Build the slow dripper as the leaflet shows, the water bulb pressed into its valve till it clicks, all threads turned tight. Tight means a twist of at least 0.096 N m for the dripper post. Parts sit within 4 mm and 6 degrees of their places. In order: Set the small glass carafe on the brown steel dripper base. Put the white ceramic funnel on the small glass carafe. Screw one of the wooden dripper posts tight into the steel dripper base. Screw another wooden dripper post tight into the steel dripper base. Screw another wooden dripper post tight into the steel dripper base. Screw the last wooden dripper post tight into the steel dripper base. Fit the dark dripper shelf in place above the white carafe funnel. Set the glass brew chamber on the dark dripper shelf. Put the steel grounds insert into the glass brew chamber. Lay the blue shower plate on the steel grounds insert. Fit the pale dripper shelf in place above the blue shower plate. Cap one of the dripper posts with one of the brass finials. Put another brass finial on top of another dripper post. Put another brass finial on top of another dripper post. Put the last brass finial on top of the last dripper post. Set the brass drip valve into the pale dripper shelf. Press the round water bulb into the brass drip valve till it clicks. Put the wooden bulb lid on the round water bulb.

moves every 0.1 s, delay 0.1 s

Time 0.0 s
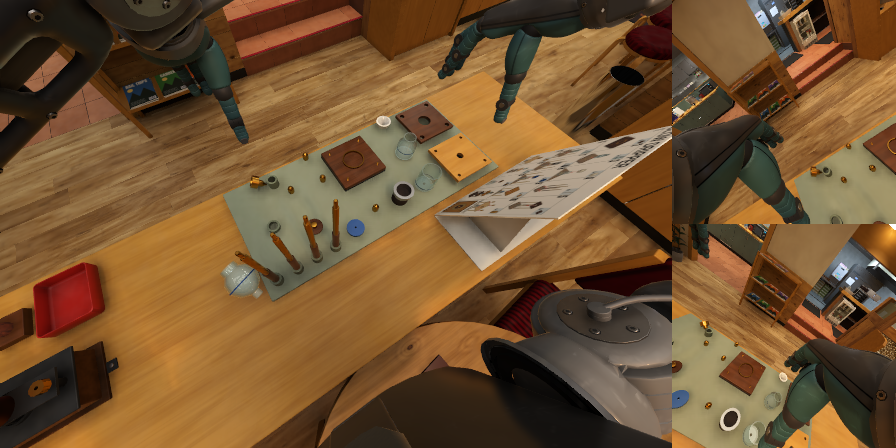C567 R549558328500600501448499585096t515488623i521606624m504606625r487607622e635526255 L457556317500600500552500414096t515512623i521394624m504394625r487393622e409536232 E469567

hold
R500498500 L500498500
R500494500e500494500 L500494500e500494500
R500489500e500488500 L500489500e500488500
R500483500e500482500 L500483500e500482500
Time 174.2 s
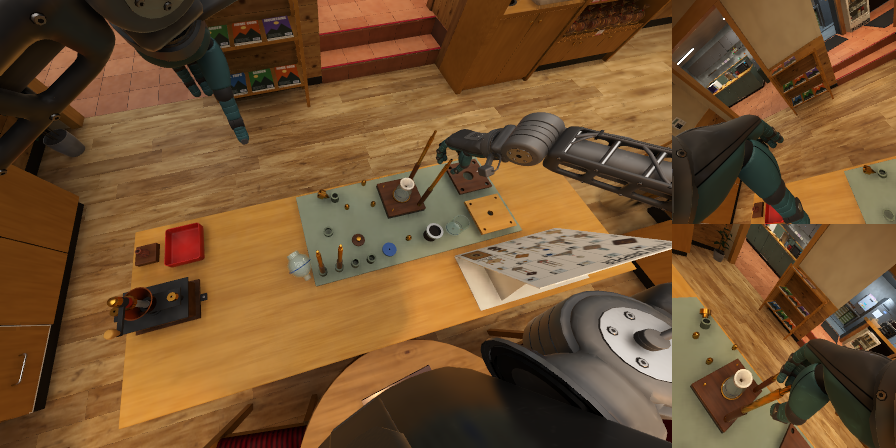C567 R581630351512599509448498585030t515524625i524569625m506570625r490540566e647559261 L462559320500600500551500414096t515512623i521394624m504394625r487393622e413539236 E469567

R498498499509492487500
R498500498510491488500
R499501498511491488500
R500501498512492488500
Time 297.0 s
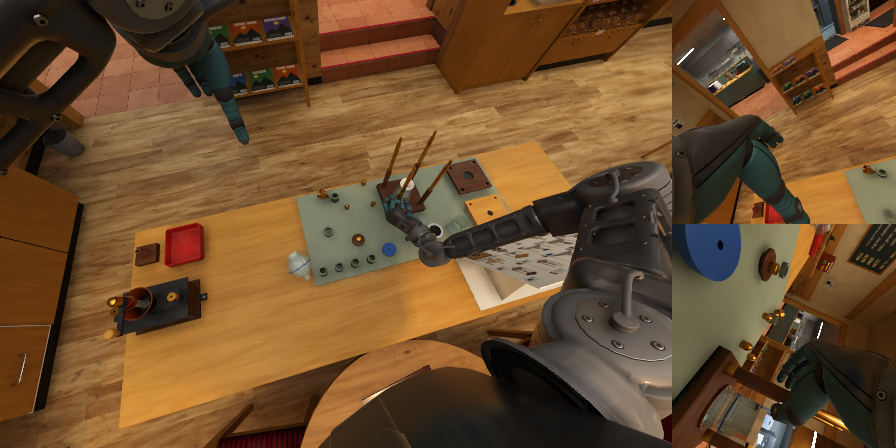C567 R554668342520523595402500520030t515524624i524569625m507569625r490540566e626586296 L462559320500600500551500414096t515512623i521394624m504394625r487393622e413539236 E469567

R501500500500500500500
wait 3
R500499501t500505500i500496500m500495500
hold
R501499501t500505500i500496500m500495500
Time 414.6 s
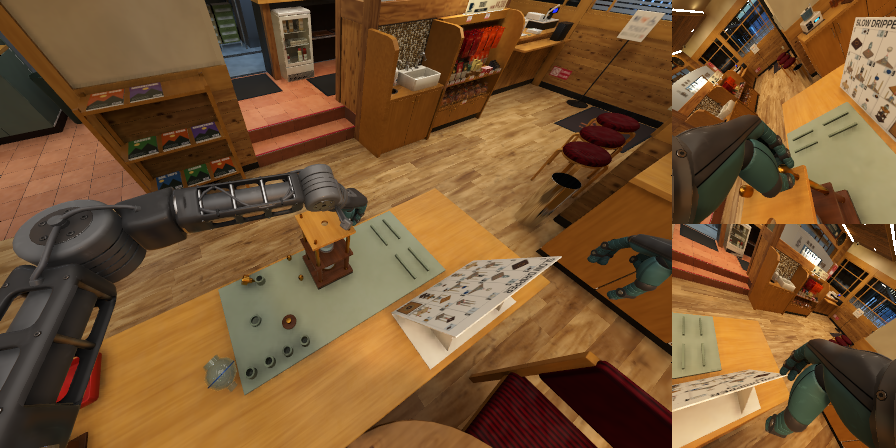C552 R633601297500600501532499595062t515508625i523585626m506585626r490541566e637572186 L512625349494600507427501432009t515467624i523447625m507441625r490457556e413568293 E513552

L500505500
L500505500
L500505500
L500506500
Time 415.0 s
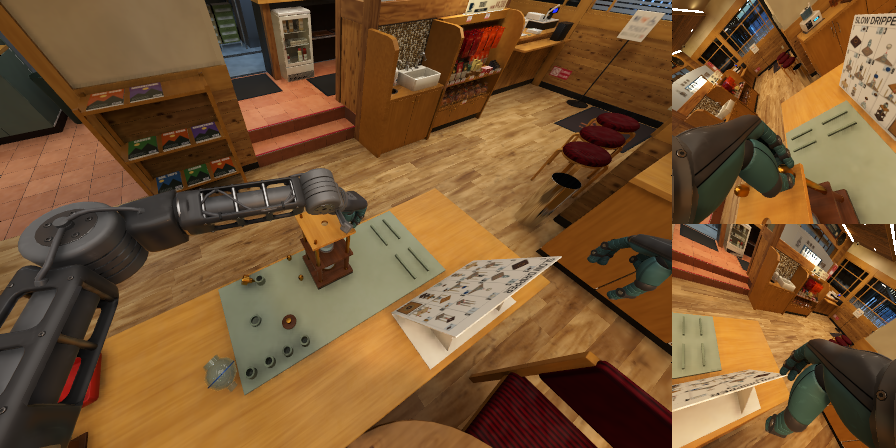C552 R633601297500600501532499595062t515508625i523585626m506585626r490541566e637572186 L512627349494600507427501432009t515467624i523447625m507441625r490457556e413570293 E513552

L500506500
L500506500
L500504500
hold
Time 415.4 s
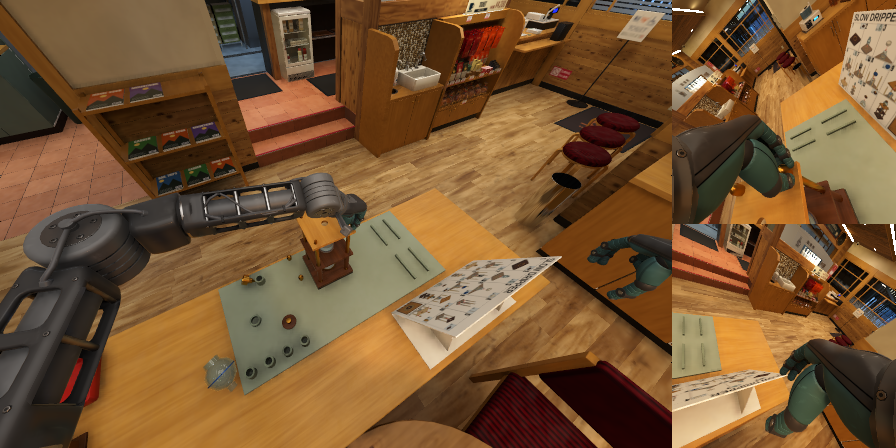C552 R633601297500600501532499595062t515508625i523585626m506585626r490541566e637572186 L512630349494600507427501432009t514467624i523447625m507441625r490457556e413571293 E513552

hold
Lt499497499m499503499
Lt500501500m500501500
Lt500502500i500498500m500498500
L500499500t500504500i500495500m501496500
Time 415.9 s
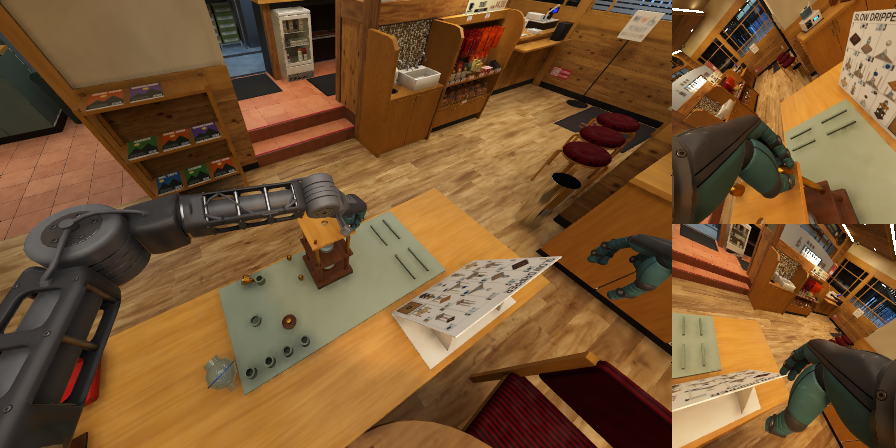C552 R633601297500600501532499595062t515508625i523585626m506585626r490541566e637572186 L512630349494600507427501432010t514469624i523447625m506440625r490457556e413571293 E513552

L500488500t500510500i501483500m500489499r500501502
L500473501i500481500m500489500r500502506
L497459504t501505500i500487500r500503507e499481499
L493453509500499500500i500496500r500502506e498478498
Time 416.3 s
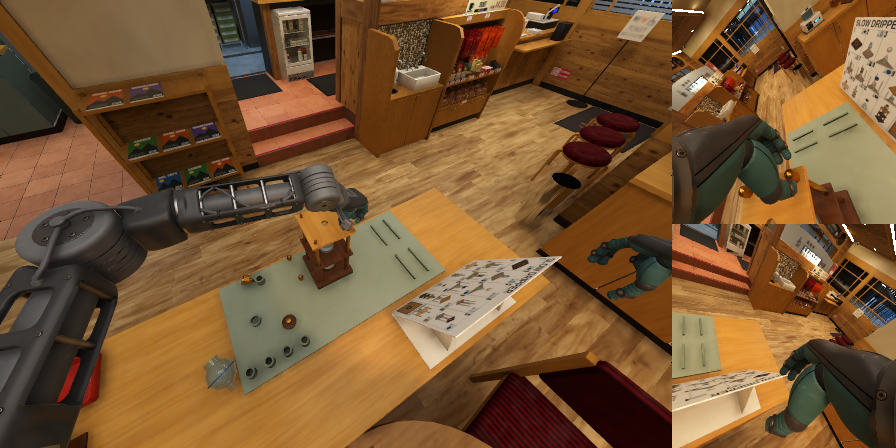C552 R633601297500600501532499595062t515508625i523585626m506585626r490541566e637572186 L512622349494600507427501432033t514478624i523430625m507429625r490459560e413569293 E513552

L486455520500497500500r500500504e499481498
L479465529499496500500r500500503
L473477536499495500500
L470487541500494500500
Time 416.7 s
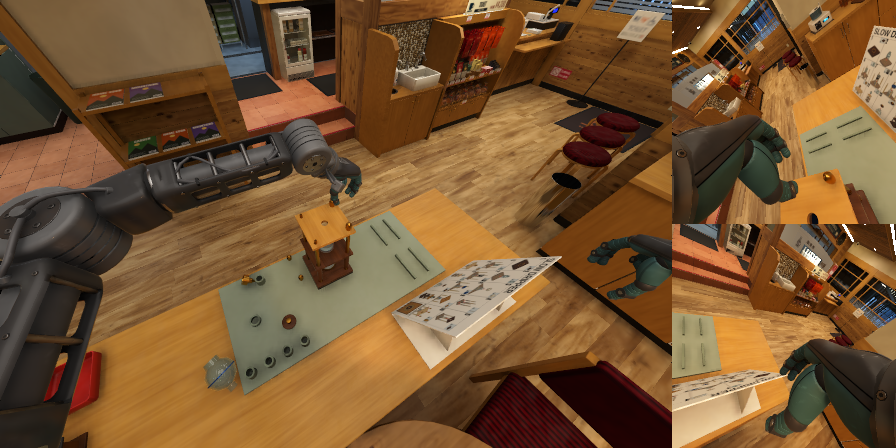C552 R633601297500600501532499595062t515508625i523585626m506585626r490541566e637572186 L505605358494600506430500429035t515478624i523428625m507428625r490460565e412562292 E513552

L466498541500494500500
L463505536500493500500
L459515526501492501500e487506497
L458524514501492501500e479505494
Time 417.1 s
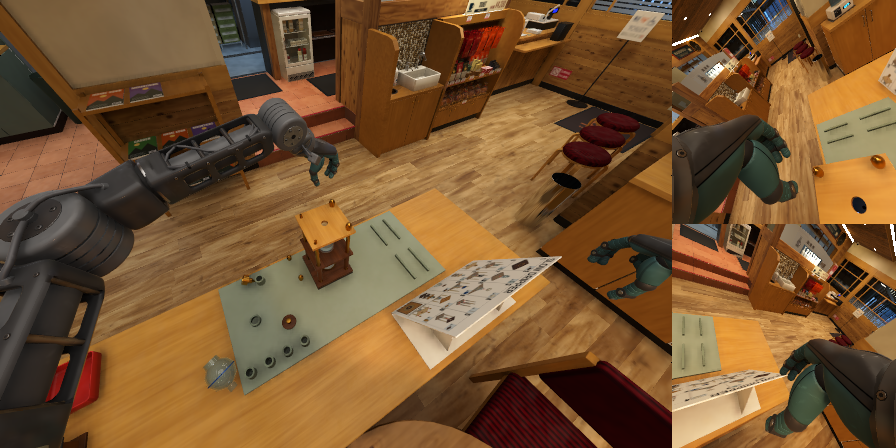C552 R633601297500600501532499595062t515508625i523585626m506585626r490541566e637572186 L490605374494600505437500422035t515478624i523428625m507428625r490460566e412563292 E513552

L460531501500493500500
L463535490500493500500
L466538484500494500500
L467540482500494500500
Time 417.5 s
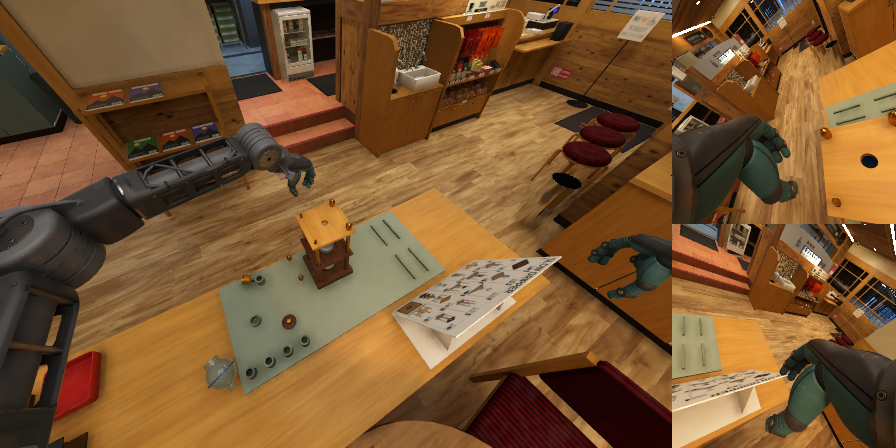C552 R633601297500600501532499595062t515508625i523585626m506585626r490541566e637572186 L473618374493600505446500416035t515478624i523428625m507428625r490460566e401567288 E513552

L469541483500494500500
L472543483500493500500e477511486
L476546485500493500500
L479547488500494500500
